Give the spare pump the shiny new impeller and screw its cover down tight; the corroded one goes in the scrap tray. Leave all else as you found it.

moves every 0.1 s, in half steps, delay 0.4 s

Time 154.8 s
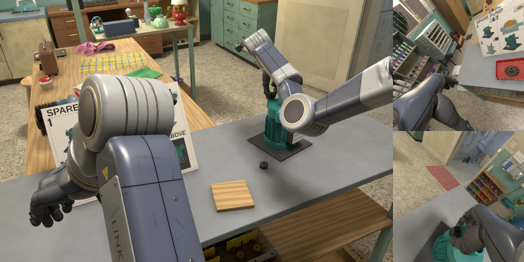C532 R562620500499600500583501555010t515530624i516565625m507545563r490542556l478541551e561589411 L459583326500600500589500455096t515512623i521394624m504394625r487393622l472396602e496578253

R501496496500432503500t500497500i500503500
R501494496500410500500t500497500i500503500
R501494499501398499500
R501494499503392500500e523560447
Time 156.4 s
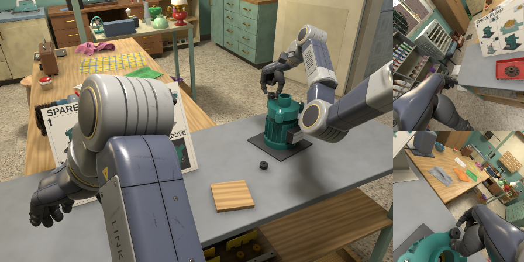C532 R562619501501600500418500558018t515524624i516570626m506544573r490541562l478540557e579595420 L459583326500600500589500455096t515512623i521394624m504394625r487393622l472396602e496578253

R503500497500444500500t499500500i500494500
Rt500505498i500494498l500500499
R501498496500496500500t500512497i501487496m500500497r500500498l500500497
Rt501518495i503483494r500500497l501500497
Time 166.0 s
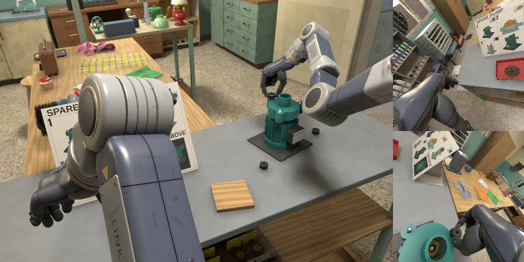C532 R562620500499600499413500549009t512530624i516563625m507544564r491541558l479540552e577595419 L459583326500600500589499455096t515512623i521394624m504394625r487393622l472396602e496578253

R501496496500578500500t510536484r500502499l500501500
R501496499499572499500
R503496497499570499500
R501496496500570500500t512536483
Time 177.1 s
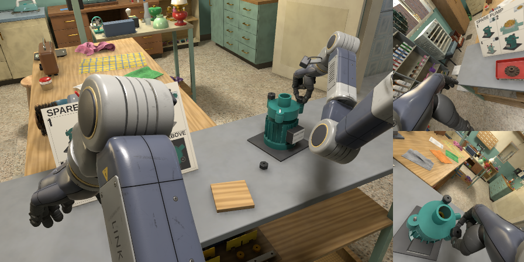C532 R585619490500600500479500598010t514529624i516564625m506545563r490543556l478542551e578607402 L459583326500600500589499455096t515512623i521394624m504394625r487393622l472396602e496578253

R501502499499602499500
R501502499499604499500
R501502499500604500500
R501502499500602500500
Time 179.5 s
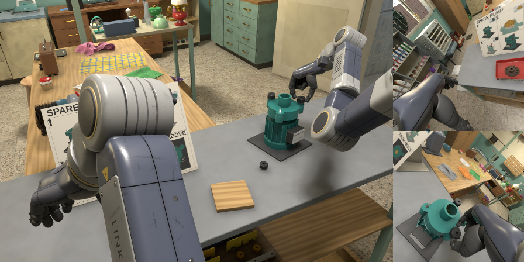C532 R585619490501600500414501551017t515524624i515570626m506543573r490540564l478540558e584601417 L459583326500600500589500455096t515512623i521394624m504394625r487393622l472396602e496578253

R501500499501460501500t500502499i501494499
R500498500500460500500t501509497i502488497m500500498r500500498l500500498e547492520
R501500499500470500500t501515496i502486495m500500497r500500497l501500497e561502514
R504502496499484501500t500516495m500500497
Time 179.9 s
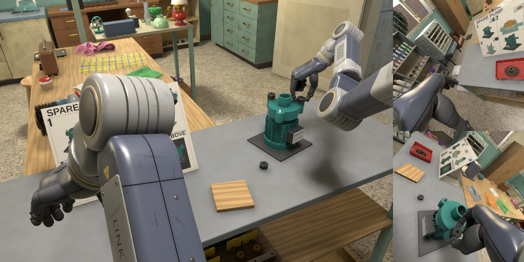C532 R586620490500600500400500509012t515528625i515567626m506543574r490540566l479539560e589596425 L459583326500600500589500455096t515512623i521394624m504394625r487393622l472396602e496578253

R504500496499518501500t500517495i502485495m500500497r500500497l501501497
R501500496500568500500m500500497r500500497
R500498497500600500500t501515496i503483495m500500497l500500498
R500498497500610500500t502515496m500500497r500500497l500500498
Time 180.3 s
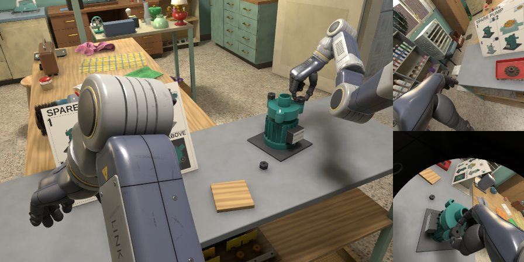C532 R585620490500600500402500483010t516529624i515564625m506543572r490540564l479539557e599594429 L459583326500600500589500455096t515512623i521394624m504394625r487393622l472396602e496578253

R500500497500612500500
R501500499500612500500i502484495m500500497r500501497l500501498
R501500499500612500500
R501500496500612500500t505516496m500500497r500501498l500501498
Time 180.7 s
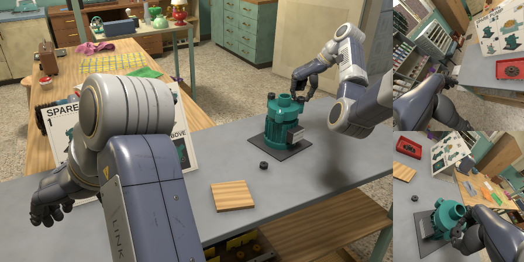C532 R585620490500600500410500544010t513529624i516564625m506544568r490540561l479540555e594604417 L459583326500600500589500455096t515512623i521394624m504394625r487393622l472396602e496578253

R501498496501612499500
R500500497501612499500
R500500497500612500500m500501499r499501499l500501499
R500500497500612500500
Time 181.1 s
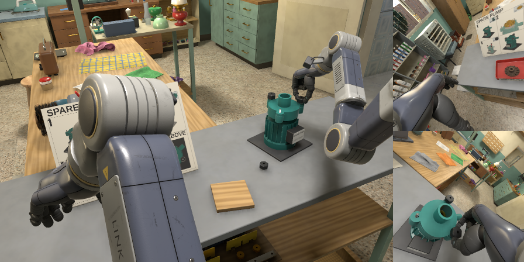C532 R585620490500600499473501596010t513529624i515564625m506544565r490541558l479541552e588611403 L459583326500600500589500455096t515512623i521394624m504394625r487393622l472396602e496578253

R499500499500612500500
R500500500499612499500m500501499r500502499
R500500500499612499500
R500500500499612499500
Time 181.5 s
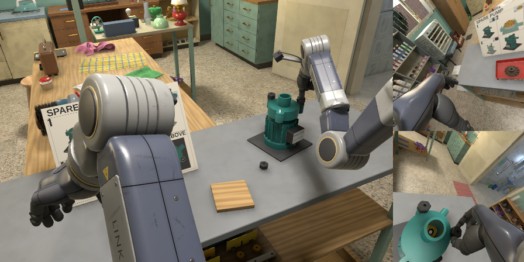C532 R586620490499600500553501585010t515529624i515565625m506544563r490541557l478542551e580609401 L459583326500600500589500455096t515512623i521394624m504394625r487393622l472396602e496578253

R500498500499586499500t501508498i501492498r499500500
R500498500499540499500t501500500i500499500m500499501r500499500
R501498499500484500500t501498500i500501500
R501496499500432500500t501497500i500502500
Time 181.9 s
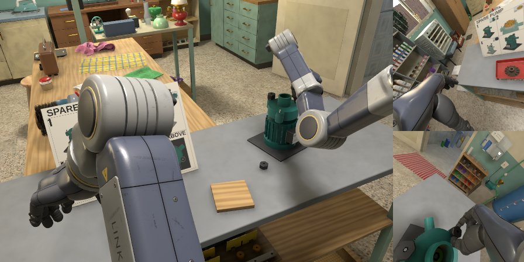C532 R586620490499600500598501518010t515529624i515564625m507545562r490543556l478542551e570596412 L459583326500600500589500455096t515512623i521394624m504394625r487393622l472396602e496578253

R500496497500400500500t500496500i500504500
R500494497500390500500
R500494497500390500500i500502500
R501494499501390499500t500499500m500500502r500499502l500499501
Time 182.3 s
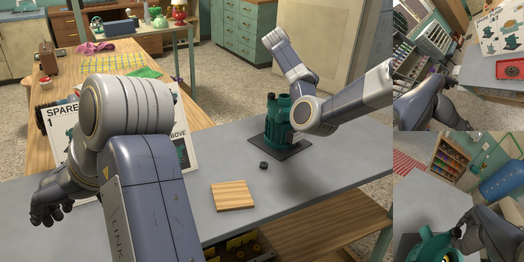C532 R586620490500600500597500524013t515527624i515566626m507544563r490542556l478542551e570597411 L459583326500600500589500455096t515512623i521394624m504394625r487393622l472396602e496578253

R504496498503392500500m500500506r500499504l501497503
R504498498500392500500l501497504
R503498500500390500500m500499504r500499506l501498505
R503500500500390500500m500500502l500500504
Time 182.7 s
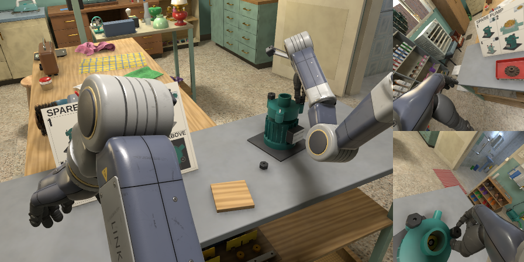C532 R585619490500600499548500588018t515524624i515570626m507544564r490542556l478542551e580608401 L459583326500600500589499455096t515512623i521394624m504394625r487393622l472396602e496578253

R503502500499390501500m500500502r500500504l500500503
R503502500499390501500m500500502r500500502e518472565
R503502500499390501500m500500502r500500502l500500502
R503504500499390501500m500500502r500500502
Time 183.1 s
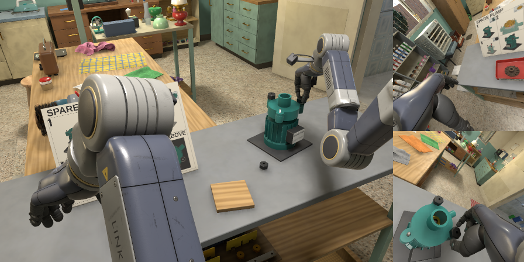C532 R585618489501600500469500595018t515524624i515570626m507543569r490540563l479539556e587610403 L459583326500600500589500455096t515512623i521394624m504394625r487393622l472396602e496578253

R504502498499390501500t500505500i500493500m500500503
R503502497499390501500
R503500497499416501500i500493500
R504500498500460500500t500501500
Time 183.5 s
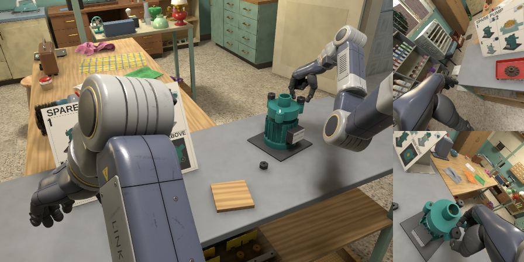C532 R585619490501600500409501542018t515524624i515570626m507543571r490540565l478539559e593603418 L459583326500600500589500455096t515512623i521394624m504394625r487393622l472396602e496578253

R503498497t501507498i502490497m500500499r500500499l501500499
Rt501513496i503484494m500500497r500500497l501500497
Rt501517495i503481493
R503498497500524500500m500500497r500500497
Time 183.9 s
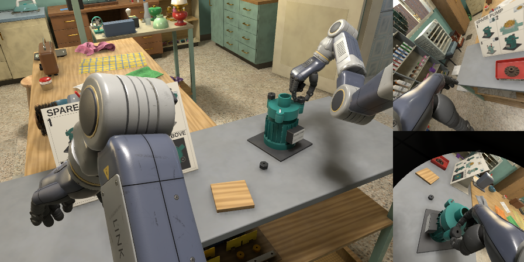C532 R585620490500600500401500484012t515527625i515566627m507543574r490540566l478539559e599594429 L459583326500600500589500455096t515512623i521394624m504394625r487393622l472396602e496578253

R503498497500566500500i503481494m500500497r500500497l501501498
R501498496501598501500m500500497l501501498
R501498496501610501500m500500497r500500497l500501498
R501498499500610500500
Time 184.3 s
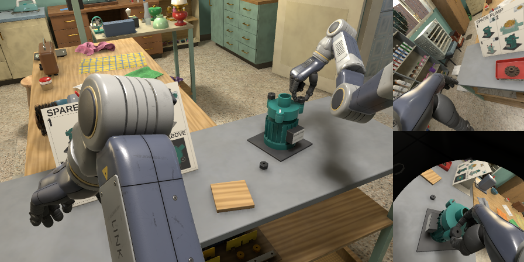C532 R585620490500600500400500490010t515529624i515564625m507543571r490540563l479539556e598595428 L459583326500600500589499455096t515512623i521394624m504394625r487393622l472396602e496578253

R501498499500610500500t504516495i503482494m500500497r500500497l500500498
R501498496500610500500
R501498496500610500500t505517495m500500497r500501498l500501498
R500498497500610500500
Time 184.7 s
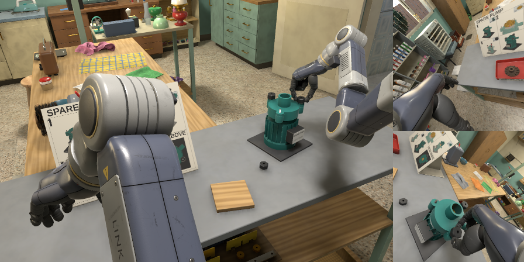C532 R585620490500600500422500563010t513529624i515564626m507544567r490540560l479540554e592606413 L459583326500600500589499455096t515512623i521394624m504394625r487393622l472396602e496578253

R500498497500612500500
R500498497500612500500t503516496m499501498r499501499l500501499
R499498499500610500500
R499498499499610499500
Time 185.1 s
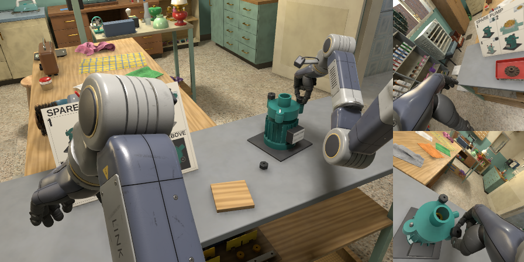C532 R586620490500600499494501600010t514529624i515564626m507544564r490541558l478541552e587611400 L459583326500600500589500455096t515512623i521394624m504394625r487393622l472396602e496578253

R499498499499612499500r500501499
R499498499499612499500
R499498499499610499500
R499498499499584499500t502508498i501491498
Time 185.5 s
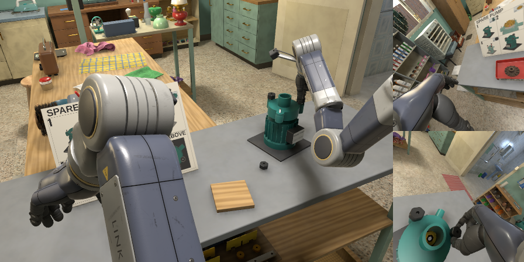C532 R586620490499600500570501572010t515529624i515564626m506545562r490542557l478542551e577607402 L459583326500600500589500455096t515512623i521394624m504394625r487393622l472396602e496578253

R500496500499538499500t501500500i500499500
R500496500497484500500t501498500i500501500r500499500
R499496499497432500500t501497500i500502500
R500496497500400500500t500496500i500504500
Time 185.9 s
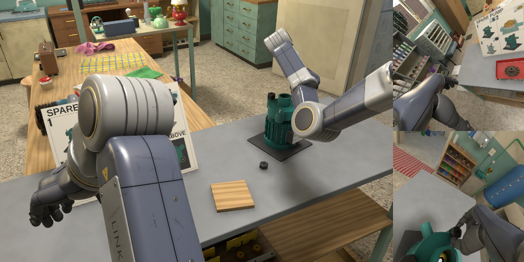C532 R586620490500600501600500504011t514529624i515564626m506545562r490542556l478542551e568594414 L459583326500600500589500455096t515512623i521394624m504394625r487393622l472396602e496578253

R500494497500390500500t499496500
R500494497500390500500t500497500i501502499
R501494499501390499500t500499500i500502500m500499504r500499502l501498502
R503496500501390499500i500501500m500499506r500499506l500499503
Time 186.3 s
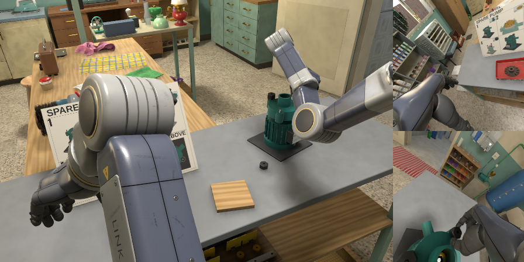C532 R586620490500600500590500543016t515525624i515568626m506545562r490541556l478542551e572601407 L459583326500600500589500455096t515512623i521394624m504394625r487393622l472396602e496578253

R504498498500392500500l501497504
R504498498500392500500t501501500m500500506l500499505
R503500500500390500500m500500502r500500502l500500503
R503502500499390501500m500500502r500500502l500500503
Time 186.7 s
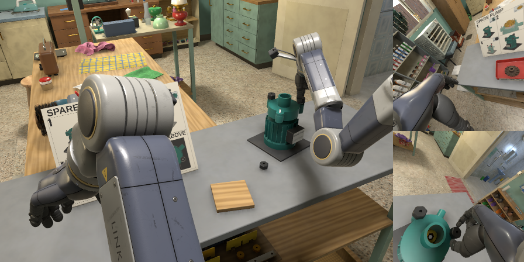C532 R585618490500600500530500596019t514523624i515570626m506544566r490540558l478541553e582610400 L459583326500600500589500455096t515512623i521394624m504394625r487393622l472396602e496578253

R503504500499390501500m500500502r500500502
R503504500499390501500r500500502
R503502500499390501500m500500502r500500502l500500501
R504502498499390501500t500505500i500493500m500500503r500500502l500500501
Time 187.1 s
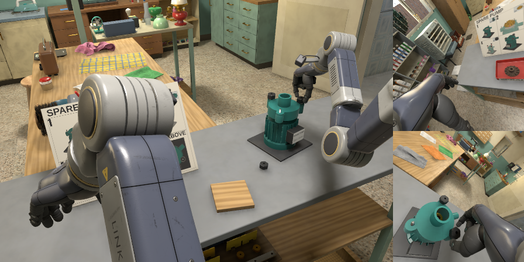C532 R585619489501600500450501587018t515524624i515570626m506543570r490540563l478540557e589609406 L459583326500600500589500455096t515512623i521394624m504394625r487393622l472396602e496578253

R503502497499390501500
R503500497499414501500t500505500i500493500
R503498497500456500500t500501500i500497499
R501498496500512500500t500506498i501491497m500501499r500500499
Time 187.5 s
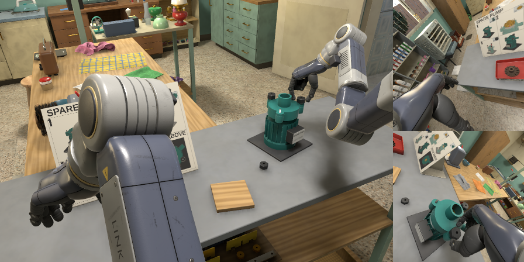C532 R585620490501600500403501522016t515524624i515569626m506543572r490540565l478539559e596601422 L459583326500600500589500455096t515512623i521394624m504394625r487393622l472396602e496578253

R501500496500568500500t500512496i502484495m500500497r500500497l501500497
R501498496500600500500t501517495i503481494
R503498497500610500500m500500497r500500497
R503498497501612501500t504516495m500500497r500500497l501501498
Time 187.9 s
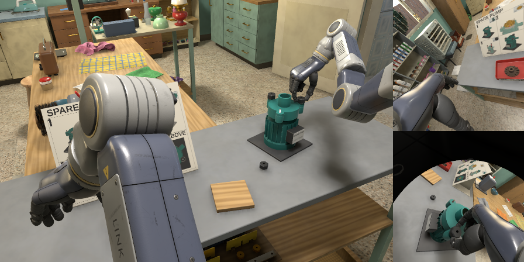C532 R585620490500600500401500489012t515527625i515565626m506543574r490540566l478539559e599595428 L459583326500600500589499455096t515512623i521394624m504394625r487393622l472396602e496578253

R503498497501612501500m500500497l501501498
R501498496500610500500m500500497r500500497l500500498
R500498497500610500500t504516496m500500497r500500497l500500498
R500498497500612500500
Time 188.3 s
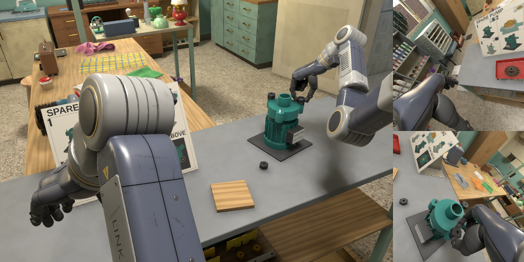C532 R585620490500600500422500563010t513528624i515564625m506544570r490540562l479540556e593607413 L459583326500600500589500455096t515512623i521394624m504394625r487393622l472396602e496578253

R500498497500612500500m500500497r500501497l500501498
R500498497499610499500
R499498499499610499500
R499498499499612499500m500501498r499501499l500501499
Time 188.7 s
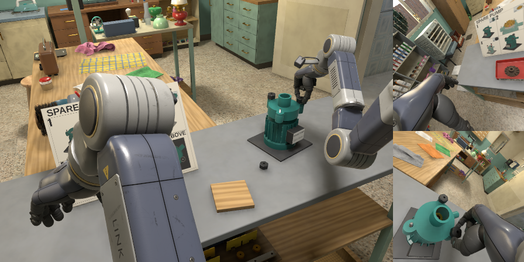C532 R586620490499600500494500600010t514529624i515564626m506544567r490540559l479540553e587612400 L459583326500600500589500455096t515512623i521394624m504394625r487393622l472396602e496578253

R499498499499612499500
R499498499499612499500
R499498499499612499500m500501499r500501499l500500499
R499496499499584499500t501508498i501491498
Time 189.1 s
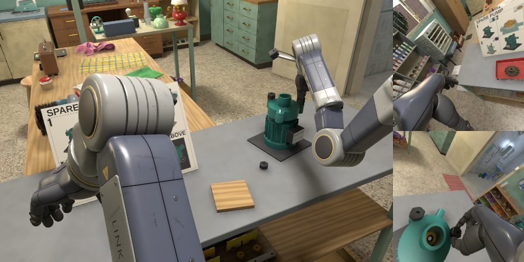C532 R586620490499600500570501572010t515528624i515564626m506544564r490541557l478541552e578607403 L459583326500600500589500455096t515512623i521394624m504394625r487393622l472396602e496578253

R499496499499538499500t501500500i500499500m500500501r500499500l500500501
R500496500500484500500t500498500i500501500m500499501r500499501l500500501
R499496499500432500500t501497500i500502500
R499494499500400500500t500496500i500504500
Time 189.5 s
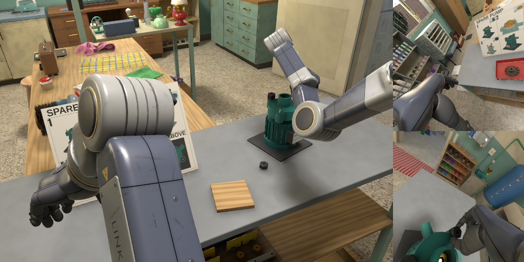C532 R586620489500600500600500504011t514528624i515564626m507545563r490542556l478542551e569594414 L459583326500600500589500455096t515512623i521394624m504394625r487393622l472396602e496578253

R500494497500390500500t500496500
R500494497501390499500i500502499
R501494499501390499500t500499500m500500502r500500502l501500501
R504496498500390500500m500499504l501498503
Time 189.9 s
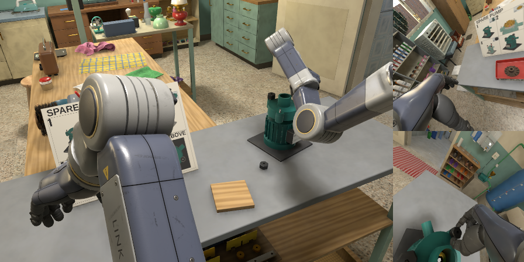C532 R585620490499600500591501542015t515526624i515568626m507544564r490541557l478542552e573601408 L459583326500600500589500455096t515512623i521394624m504394625r487393622l472396602e496578253

R504498498500390500500t500501500m500499505
R503498500500390500500m500500506r500500502l500499503
R503500500500392500500m500500505l500499504
R503502500500392500500m500500505r500500502
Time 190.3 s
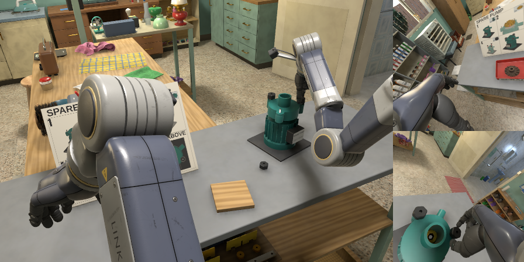C532 R585618489500600500530500595019t515523624i515570625m507544566r490541558l478541553e583610400 L459583326500600500589500455096t515512623i521394624m504394625r487393622l472396602e496578253

R503504500499390501500m500500502r500500502l501499503
R503504500499390501500m500500502r500500502l501500502
R503502500499390501500r500500502
R504502498499390501500t500505500i500492500r500499504
